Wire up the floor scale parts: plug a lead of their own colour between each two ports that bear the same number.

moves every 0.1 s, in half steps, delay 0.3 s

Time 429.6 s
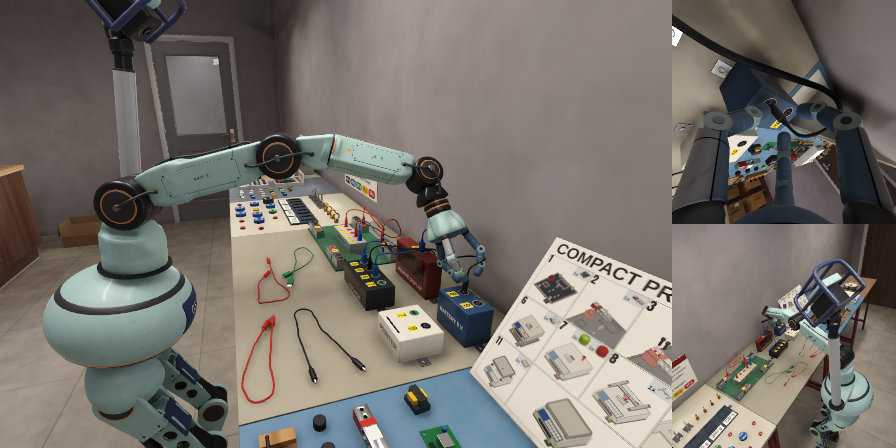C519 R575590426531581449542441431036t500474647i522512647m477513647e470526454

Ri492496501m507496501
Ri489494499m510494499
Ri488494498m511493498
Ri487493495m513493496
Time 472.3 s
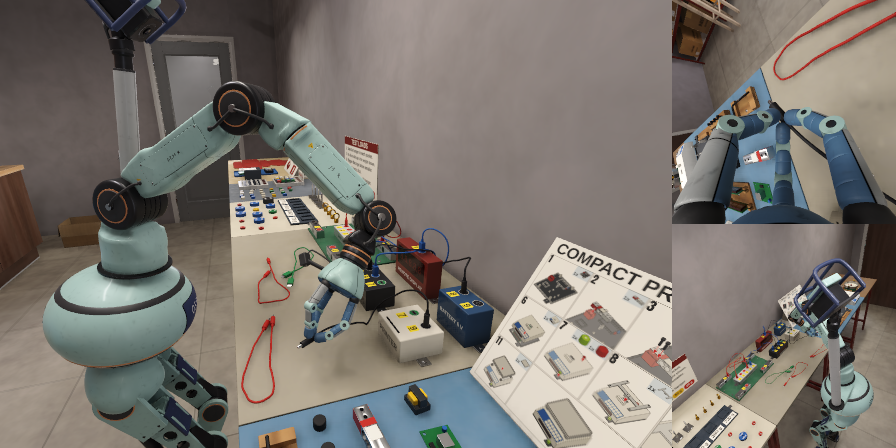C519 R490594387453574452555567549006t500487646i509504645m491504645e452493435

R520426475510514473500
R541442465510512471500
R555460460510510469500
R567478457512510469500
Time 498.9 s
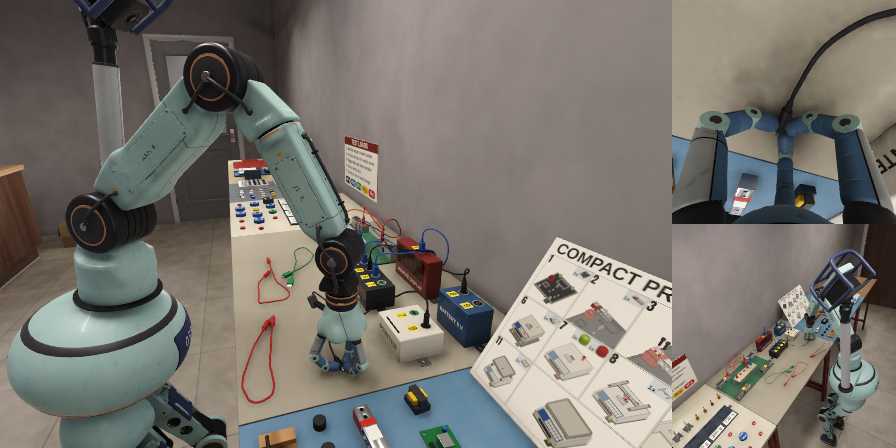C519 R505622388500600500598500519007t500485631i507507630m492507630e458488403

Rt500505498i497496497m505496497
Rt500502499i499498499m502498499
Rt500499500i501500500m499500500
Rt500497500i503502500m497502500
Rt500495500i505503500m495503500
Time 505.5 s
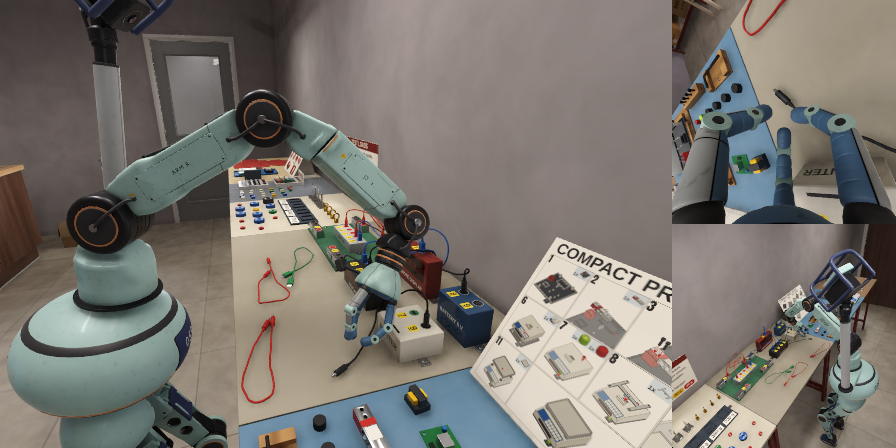C519 R512606393456579457556562555028t500476647i518510646m482510646e471504420

R478532480t500501500
R478534480t500505498i492495496m508495496
R485532487t500502500i499500500m500499500
R494528496
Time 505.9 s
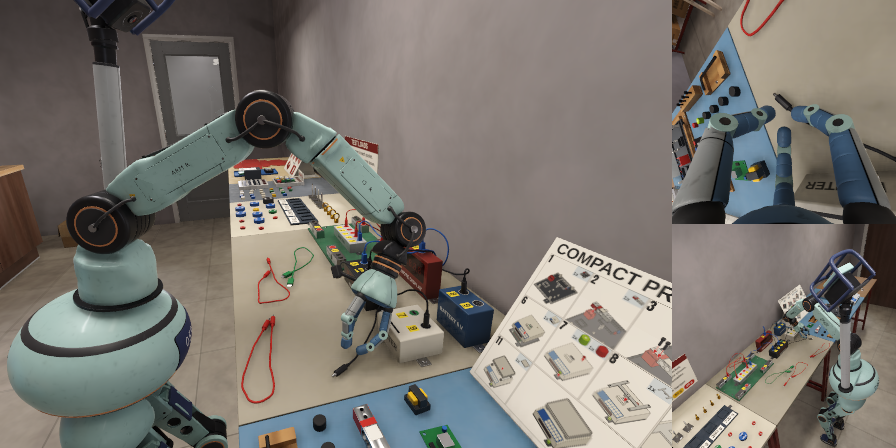C519 R509611390456579457556562555021t500480647i515509647m485509647e471504418

R498520500i503502502
R500512500
R500508500m499501500
Ri502502501
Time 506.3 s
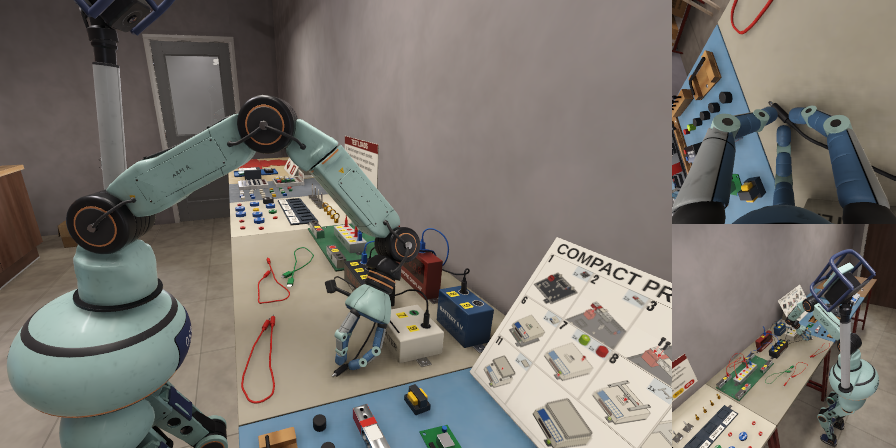C519 R507617388456579457556562555017t500482647i514508646m485508646e472507417

Ri502503501m499503501
Ri503504501m499504501
Rt500502500i492498499m507498500
Ri489496496m510497497
Ri490497496
Ri493498497m507499497
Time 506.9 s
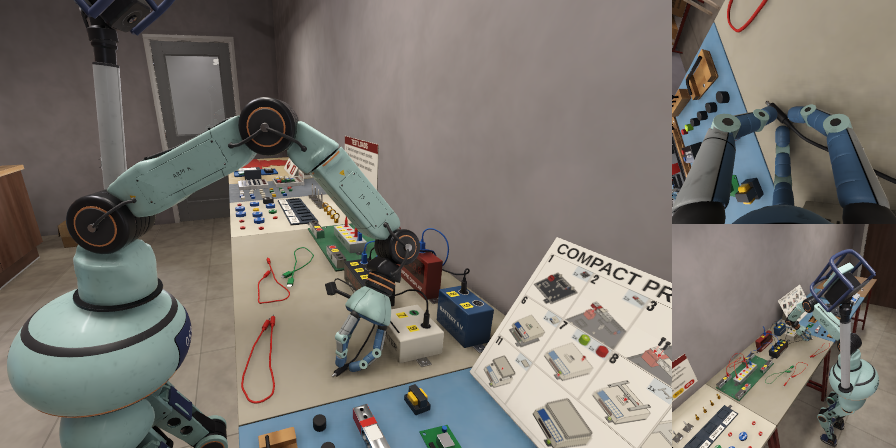C519 R507617388456579457556562555016t500482647i514506646m486506645e473507417

hold
Rm506499498
hold
hold
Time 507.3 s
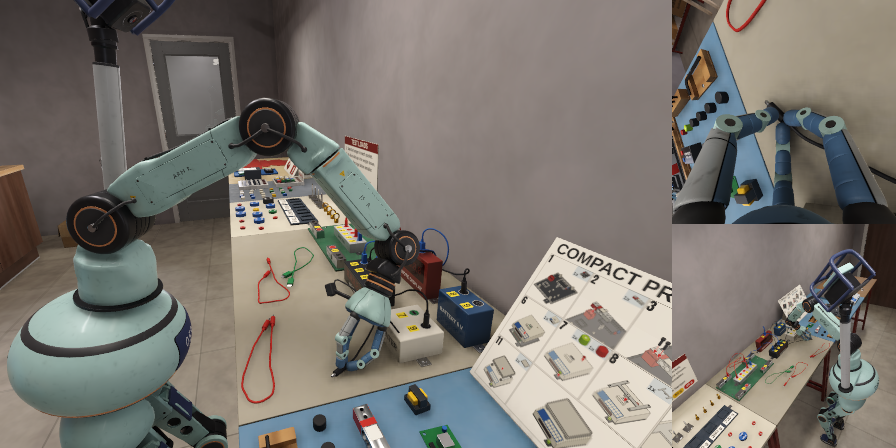C519 R507618388456579457556562555007t500484647i508504644m491504645e473507417

Ri494500497
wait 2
R500488500
R500474500
R498452500
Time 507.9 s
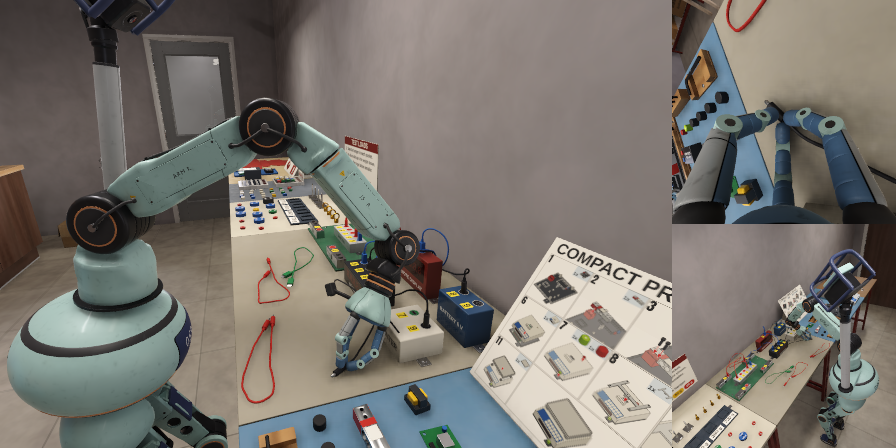C519 R507618388456579457556562555007t500484647i508504644m491504645e473507417

R500436500
R500456500
R500486500
hold
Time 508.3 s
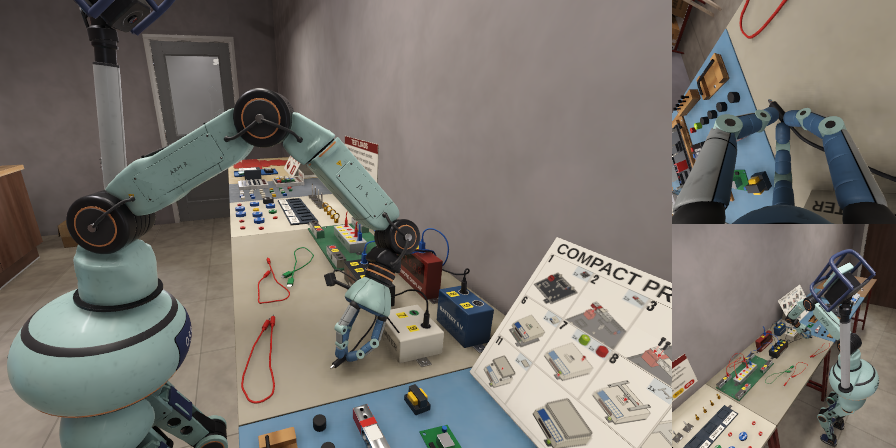C519 R507608388456579457556562555007t500484647i508504644m490504645e469501417

hold
R500478500500500496500
R502454500503500492500
R504434502509504487500
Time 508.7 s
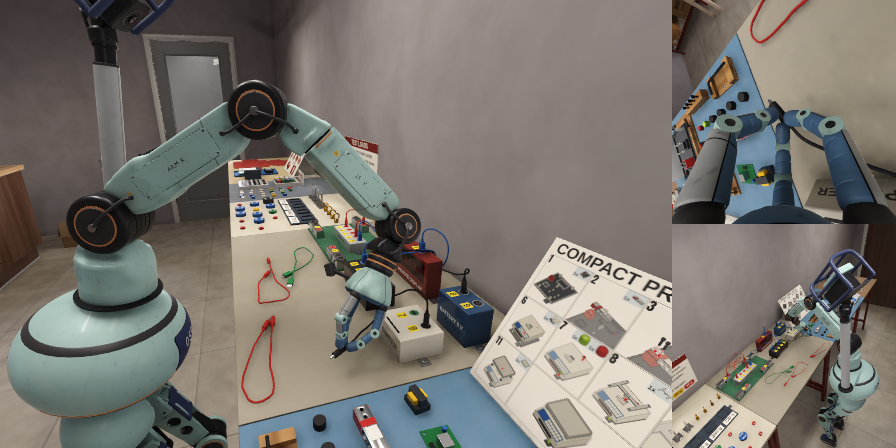C519 R507606388456579457556562555007t500484647i508504644m490504645e468500417

R506422504516506479500
R509424507520506476500
R513434509522506476500
R519444512522506476500
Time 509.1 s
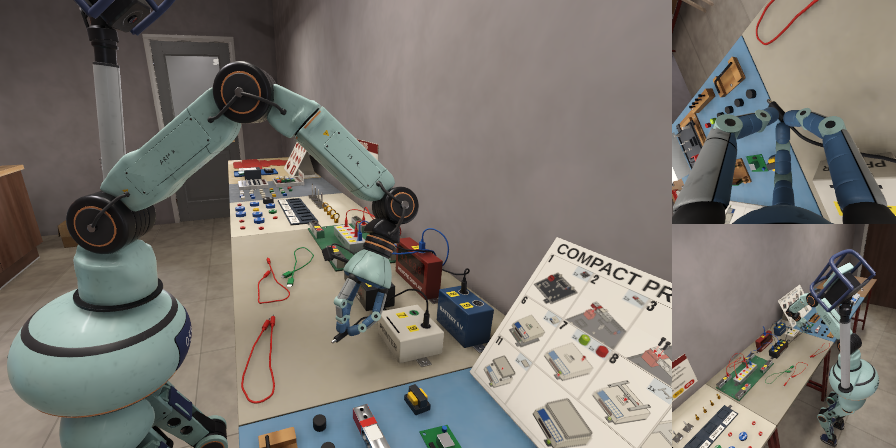C519 R508591389466587465565549558007t500484647i508504644m490504645e460489416

R525450514522506476500
R529454516522504476500
R533460519522504474500
R536466521522502474500
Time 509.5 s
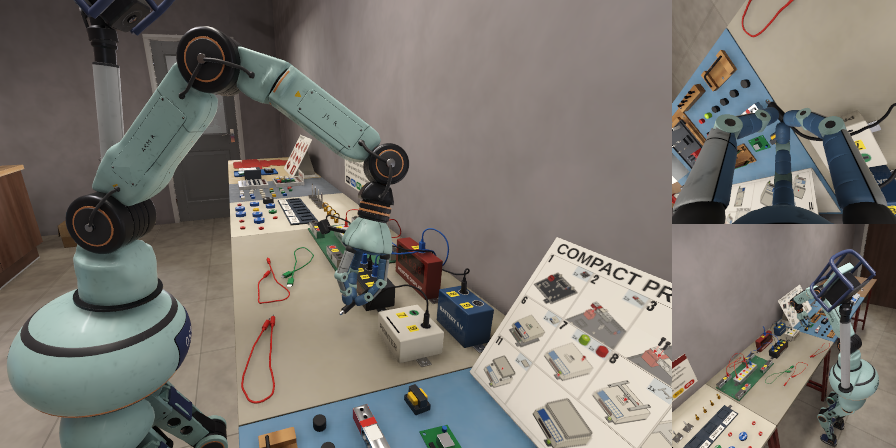C519 R512580392480596479574528561007t500484647i508504644m490504645e449478414

R541470519522502476500
R545474520522502474500
R549478520522502474500
R551480520520502474500
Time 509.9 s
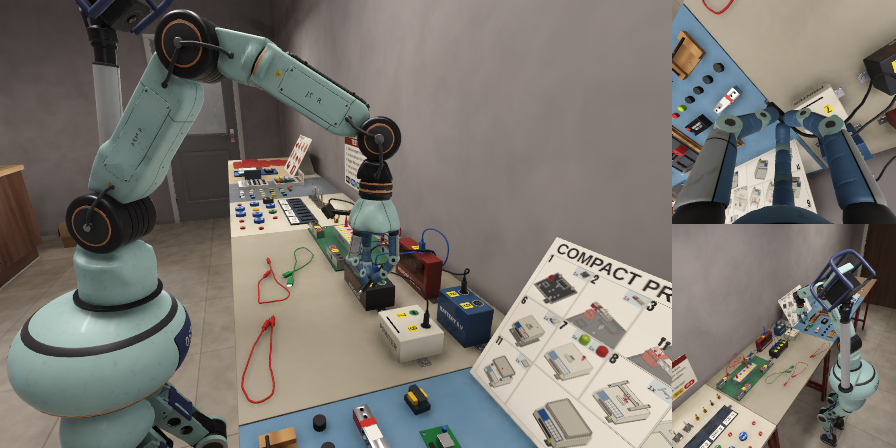C519 R521572397499600496578503562007t500484647i508504644m490504645e443474412

R555482520520502472500
R557482519520504472500
R559482517518506471500
R563482517516506469500
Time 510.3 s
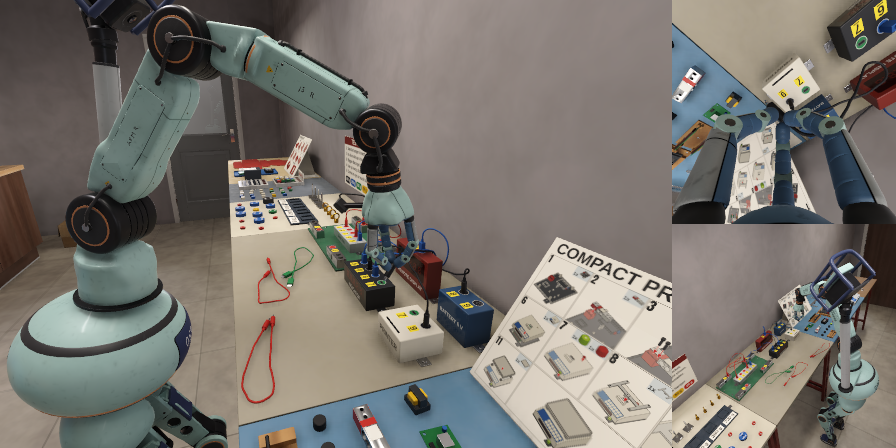C519 R533568403520597512577477560007t500484647i508504644m491504645e442473411

R565482517516506469500
R565478517514506469500
R567474515513508469500
R571470516513510469500
